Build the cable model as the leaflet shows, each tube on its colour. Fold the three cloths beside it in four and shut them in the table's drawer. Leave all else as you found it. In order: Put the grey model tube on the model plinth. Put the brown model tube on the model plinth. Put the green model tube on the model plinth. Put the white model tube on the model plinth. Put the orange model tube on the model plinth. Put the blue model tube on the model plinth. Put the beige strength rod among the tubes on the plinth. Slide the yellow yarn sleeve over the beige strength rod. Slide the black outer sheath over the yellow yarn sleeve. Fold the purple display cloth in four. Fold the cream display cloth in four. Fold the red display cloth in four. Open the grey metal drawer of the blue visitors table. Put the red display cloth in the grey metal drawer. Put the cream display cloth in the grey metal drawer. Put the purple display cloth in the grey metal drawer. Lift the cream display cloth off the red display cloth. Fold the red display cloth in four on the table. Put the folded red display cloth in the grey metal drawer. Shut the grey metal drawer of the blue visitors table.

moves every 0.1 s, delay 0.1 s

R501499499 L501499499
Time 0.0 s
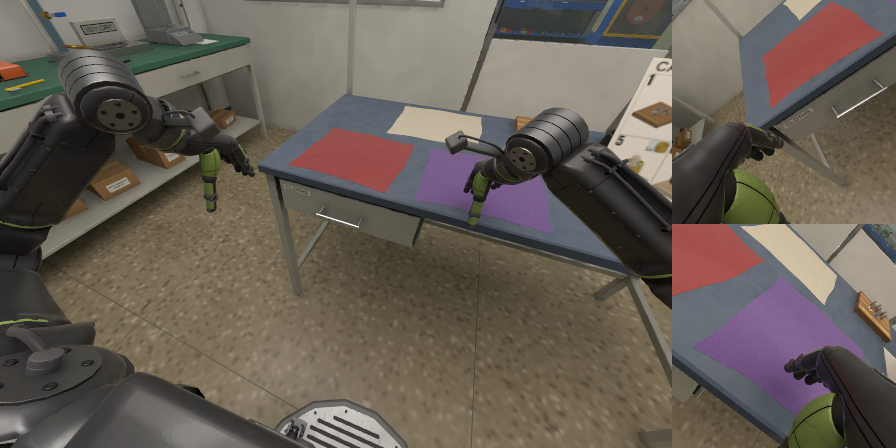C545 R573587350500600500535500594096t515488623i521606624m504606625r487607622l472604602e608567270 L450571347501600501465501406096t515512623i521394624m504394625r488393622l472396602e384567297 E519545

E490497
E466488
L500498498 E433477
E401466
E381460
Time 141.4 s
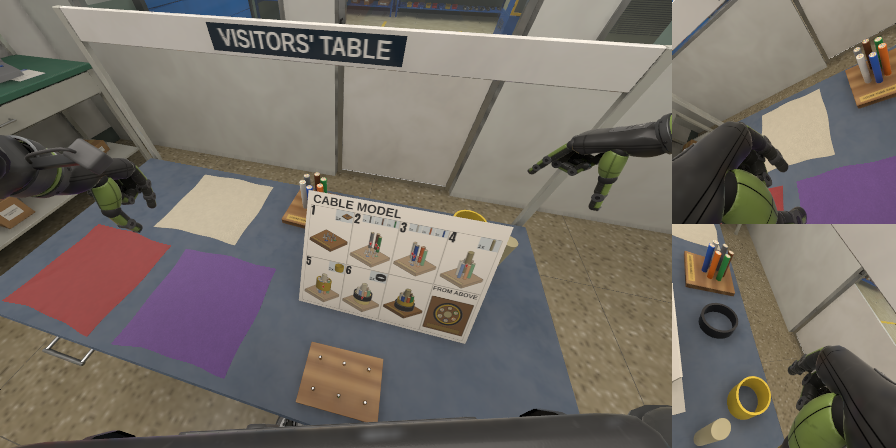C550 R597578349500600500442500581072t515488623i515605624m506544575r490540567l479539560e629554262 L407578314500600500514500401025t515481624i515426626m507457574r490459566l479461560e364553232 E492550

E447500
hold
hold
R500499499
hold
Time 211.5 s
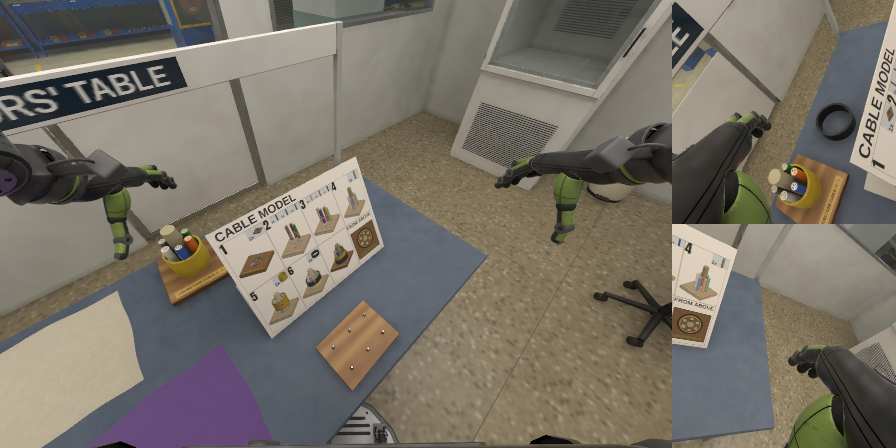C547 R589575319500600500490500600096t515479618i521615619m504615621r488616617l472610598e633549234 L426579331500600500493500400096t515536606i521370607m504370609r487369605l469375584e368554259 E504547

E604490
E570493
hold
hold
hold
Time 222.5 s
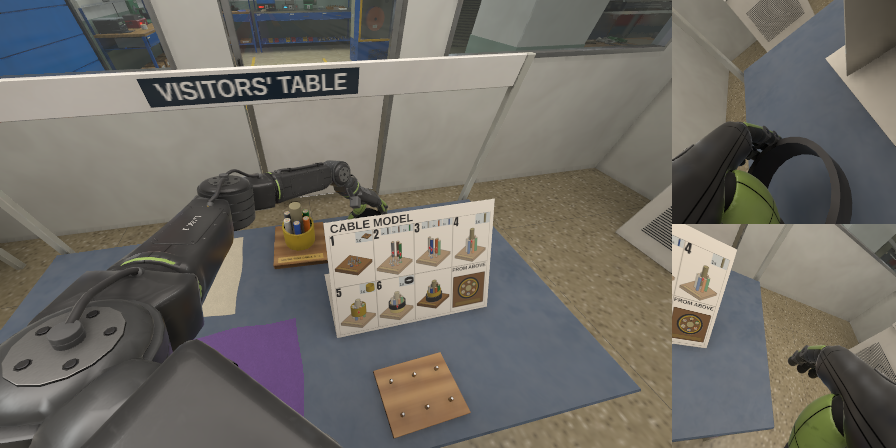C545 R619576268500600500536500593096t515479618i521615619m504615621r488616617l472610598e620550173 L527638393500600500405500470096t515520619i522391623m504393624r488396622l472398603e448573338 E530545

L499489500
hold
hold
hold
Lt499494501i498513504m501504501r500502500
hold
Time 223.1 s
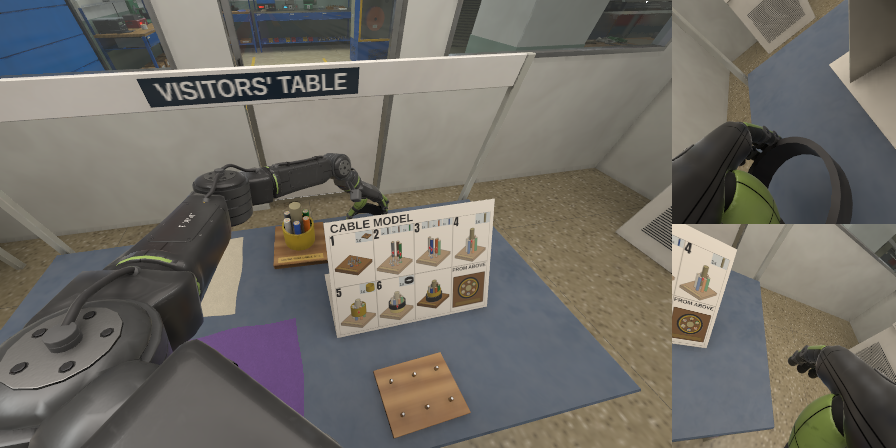C545 R619576268500600500536500593096t515479618i521615619m504615621r488616617l472610598e620550173 L527634393500600500405500470096t515520619i522391623m504393624r488397622l472398603e448572338 E530545

hold
L499499498
hold
hold
hold
L499491500
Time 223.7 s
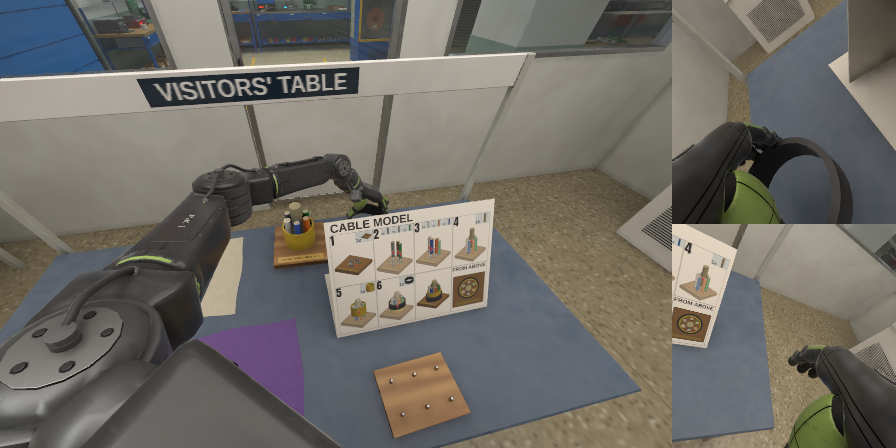C545 R619576268500600500536500593096t515479618i521615619m504615621r488616617l472610598e620550173 L527635392500600500405500470096t515520618i521391623m504393624r487397622l472398603e448572338 E530545

L498483500
L498474500500499500500m500503500r501502501
L497469499
L497464499500499500500
L497464500e496482502
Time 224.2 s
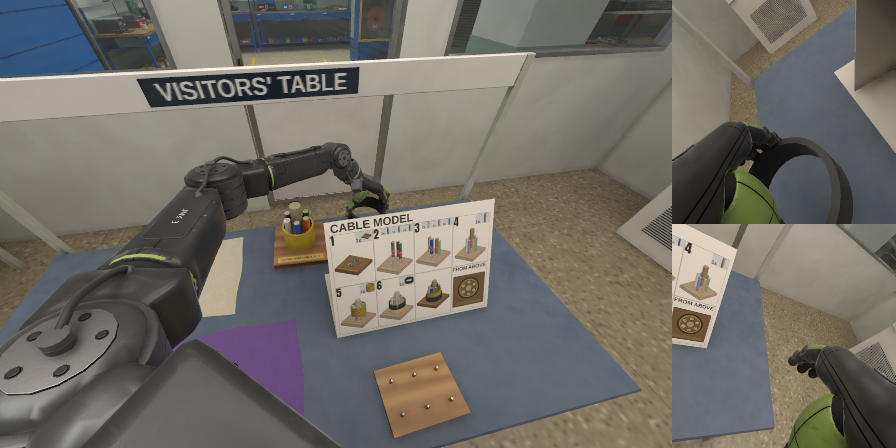C545 R619576268500600500536500593096t515479618i521615619m504615621r488616617l472610598e620550173 L526623393500600500405500469096t515520618i521391623m504393624r488398622l472398603e445566339 E530545

L497465500500499500500e497481502
L495466500e496484501
L490468498500498500500e491487500
L484471497500498500500e485488498
L475477497500496500500e478490496
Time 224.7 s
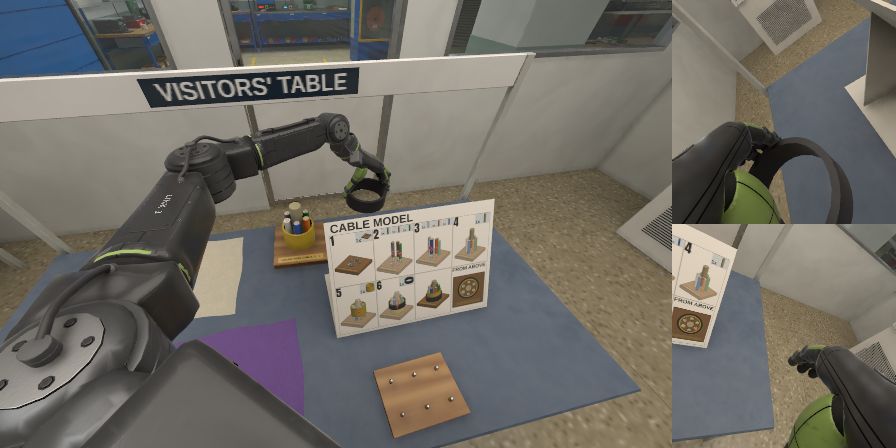C545 R619576268500600500536500593096t515479618i521615619m504615621r488616617l472610598e620550173 L523606392500600500406500467096t515520618i521391623m504393624r488398622l472398603e439557339 E530545

L470486495499493500500e473491494
L467492495500492500500e471496492
L467497494500493500500e470498490
L466499495500494500500
L467499495500494500500
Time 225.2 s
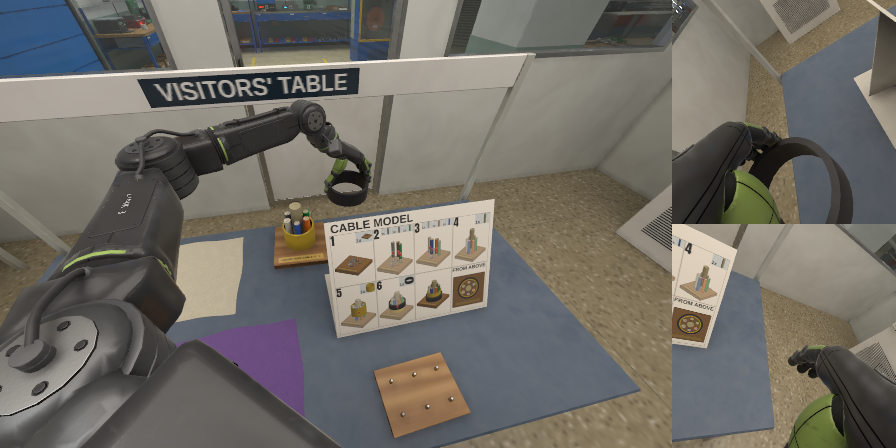C545 R619576268500600500536500593096t515479618i521615619m504615621r488616617l472610598e620550173 L507601391500600500410500456096t515520618i521391623m504393624r488398622l472398603e423555335 E530545

L467500494499494500500
L466500494499493500500
L466500494500493500500
L466499494500494500500
L466499494500494500500
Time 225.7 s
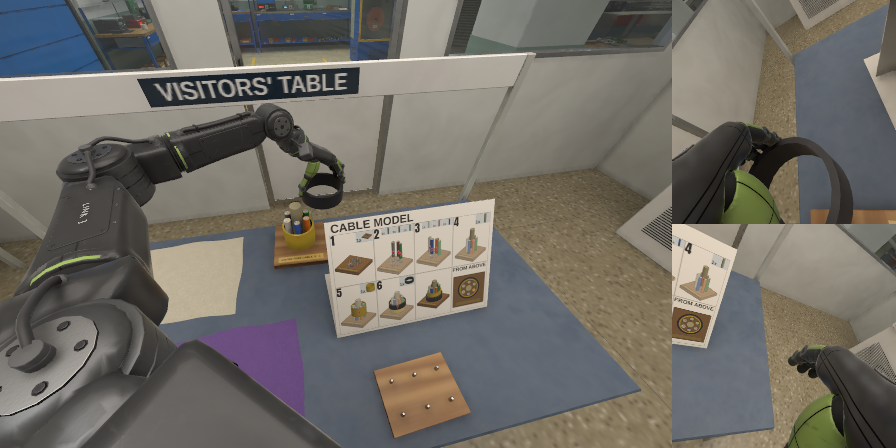C545 R619576268500600500536500593096t515479618i521615619m504615621r488616617l472610598e620550173 L489602388500600500416500445096t515520618i521391623m504393624r488398622l472398603e409555327 E530545

L467499494500494500500
L471500495500494500500t498494502m501502501r500501500
L475500496500495500500
L481504496499496500500
L487507497
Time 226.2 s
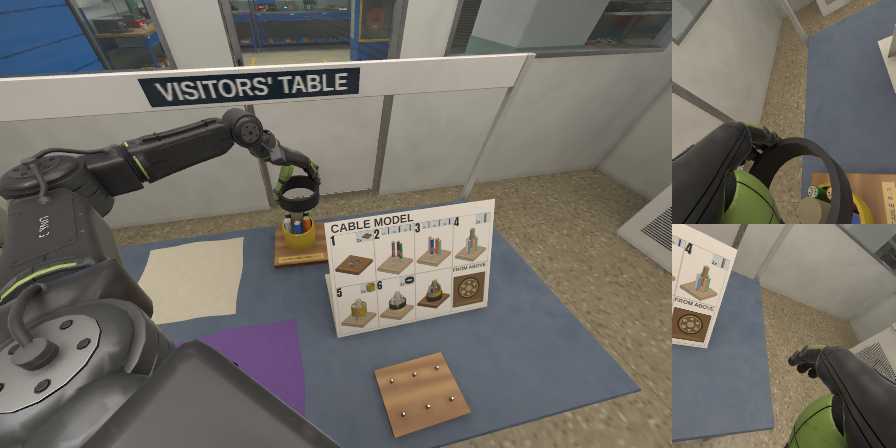C545 R619576269500600500536500593096t515479618i521615619m504615621r488616617l472610598e621550173 L475602387500600500422500437096t515521618i521391623m504393625r488398622l472398603e400555320 E530545

L494508498500499501500
L498507499
L500504499
hold
hold
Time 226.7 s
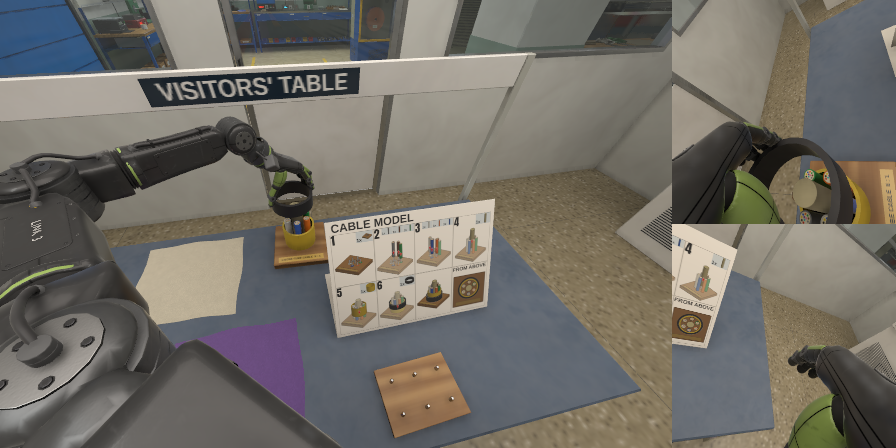C545 R619576269500600500536500593096t515479618i521615619m504615621r488616617l472610598e621550173 L471606386500600500424500435096t515521618i521392623m504393625r488398622l472398603e399555318 E530545

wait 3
L500498499
hold
hold
L502500499
L503502500499500499500
L504506501
L503509501
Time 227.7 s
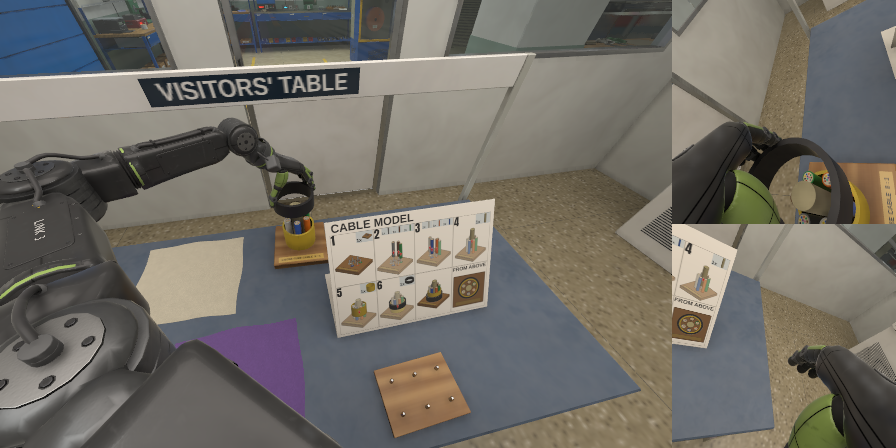C545 R619576269500600500536500593096t515479618i521615619m504615621r488616617l472610598e621550173 L473608387501600499424500436096t515521618i521392623m504393625r488398622l472398603e400556319 E530545

L502512500t500493502m500502500r501502500
L500514499
L499516499
L499516499500500500500
L500516499
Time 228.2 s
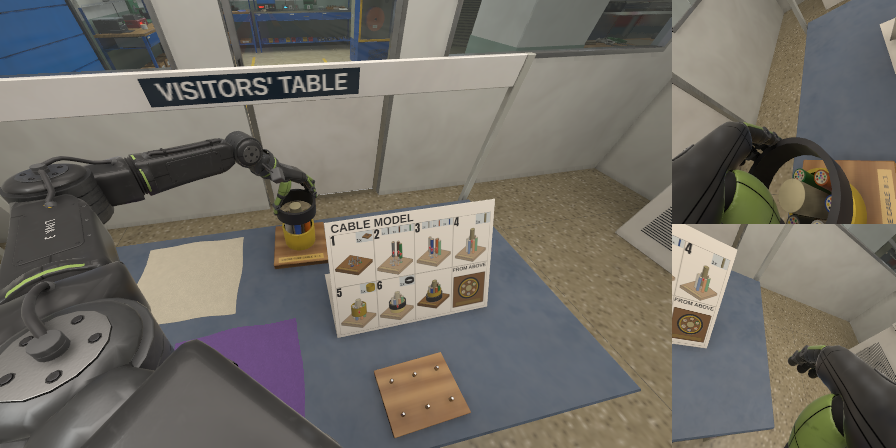C545 R619576269500600500536500593096t515479618i521615619m504615621r488616617l472610598e620550173 L473615387500600498424499435096t515520618i521391623m504393625r488398622l472398603e400557320 E530545

L500516498
L500514499
L499512499e502500502
L500510499
L500507499
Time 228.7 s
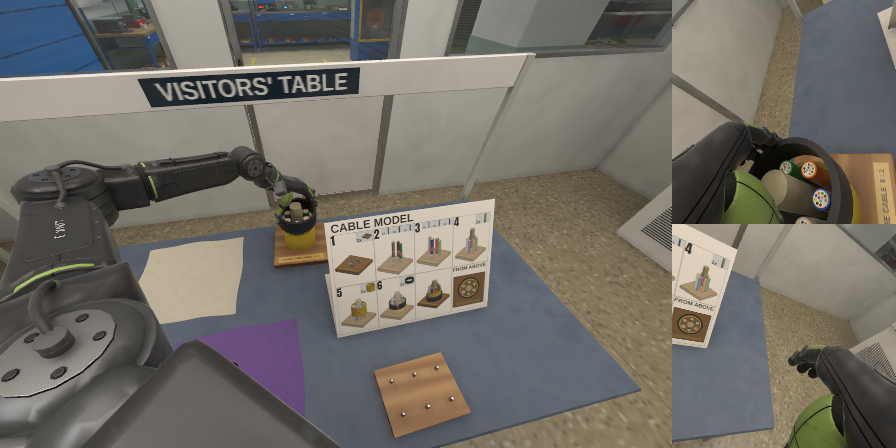C545 R619576269500600500536500593096t515479618i521615619m504615621r488616617l472610598e621550173 L473624387501600498424499435096t515520618i521391623m504393625r488398622l472398603e402559321 E530545

L500506498
L499504499
hold
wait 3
L500499499
L500500500
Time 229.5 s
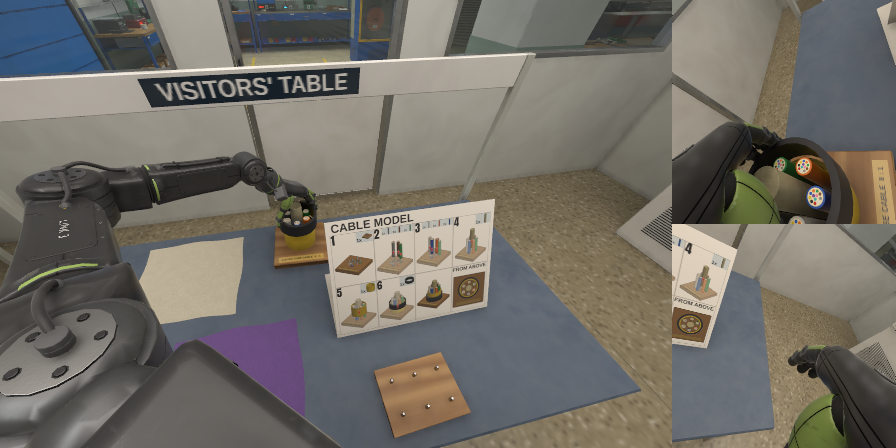C545 R619576269500600500536500593096t515479618i521615619m504615621r488616617l472610598e620550173 L473626387501600498424499435096t515520618i521391623m504393625r488398622l472398603e402559321 E530545

L500501500
L500502500
L500502499
L500502499
L500502499
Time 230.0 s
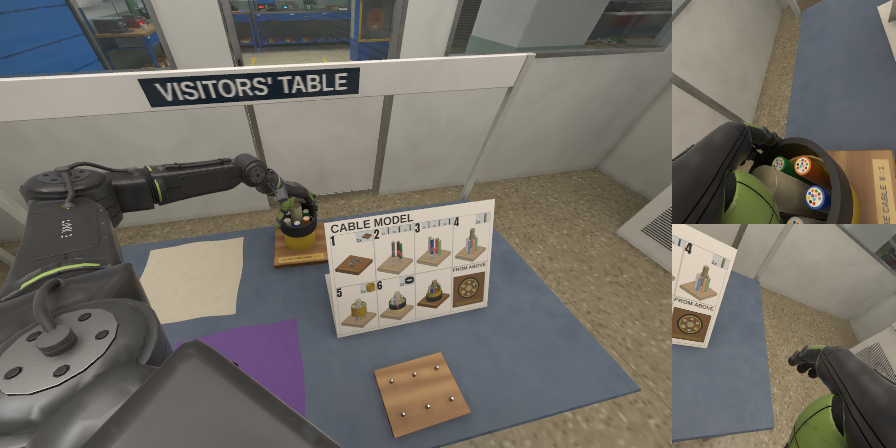C545 R619576269500600500536500593096t515479618i521615619m504615621r488616617l472610598e620550173 L473628387501600498424499435096t515520618i521391623m504393625r488398622l472398603e402560321 E530545

L500502499
L500502499t498493502i499512503r500502501
L500502499
L500502499
L500502499
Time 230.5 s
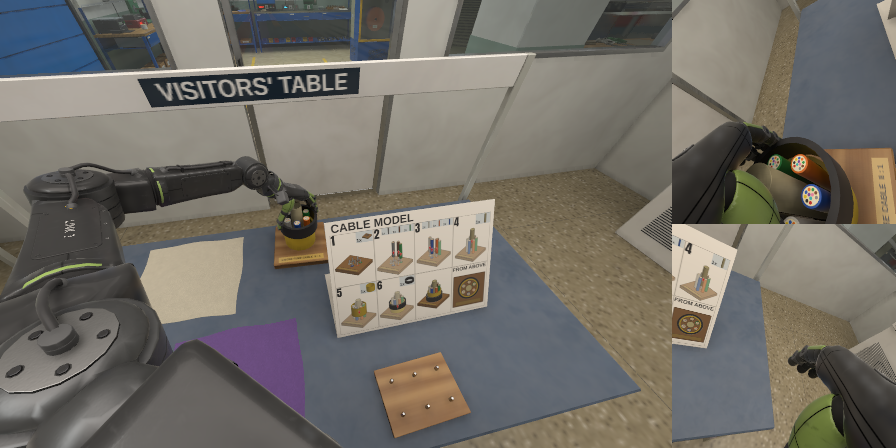C545 R619576269500600500536500593096t515479618i521615619m504615621r488616617l472610598e620550173 L473630388501600498424499435096t515520618i521392623m504393625r488398623l472398603e403561322 E530545

L499502499
L499501499
L500501499
L500502499
L500502499
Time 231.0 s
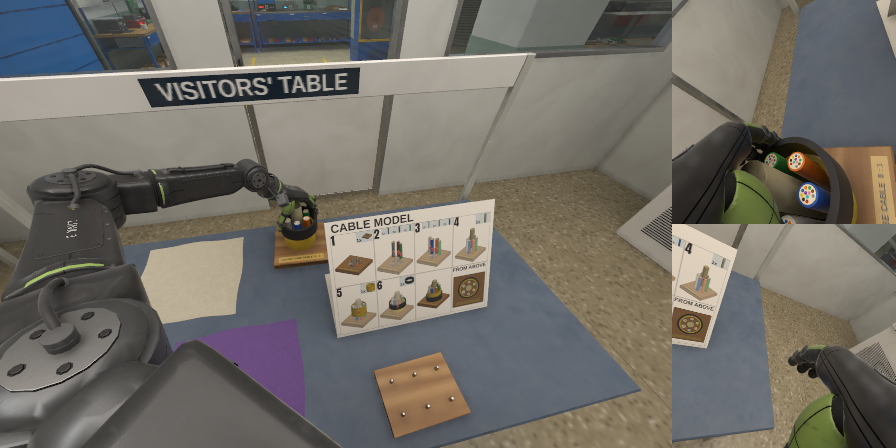C545 R619576269500600500536500593096t515479618i521615619m504615621r488616617l472610598e620550173 L473632388501600498424499436096t515520618i521392623m504393625r488398623l472398603e403561322 E530545

L500502499
L499501499
L499500499
L499500499
hold
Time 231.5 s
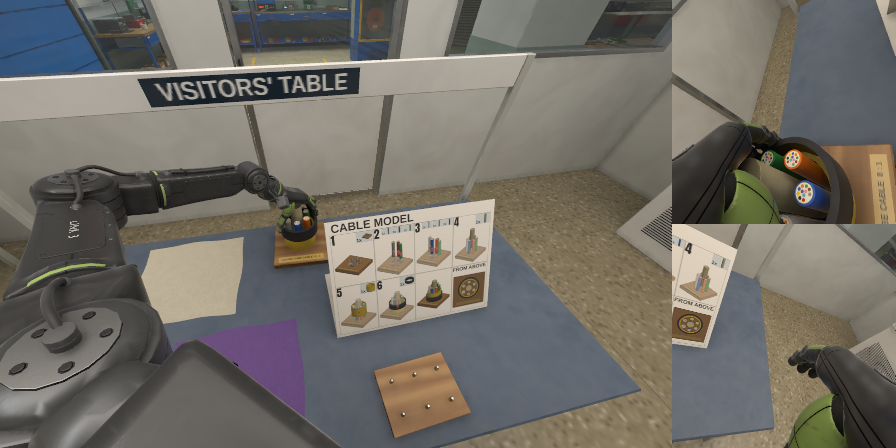C545 R619576269500600500536500593096t515479618i521615619m504615621r488616617l472610598e620550173 L473633387501600498424499435096t515520618i521392623m504393625r488398623l472398603e403561322 E530545

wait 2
Lt501497502i499505502m500501500r500501500
Lt501500500i500501500m500500501r500500501
Lt498502499i500498499m500498499r500498500l500498499
Lt499504497i500496497m500496497r500496499l500495497
Lt504508495i500490494m500487492r500489494l500488492
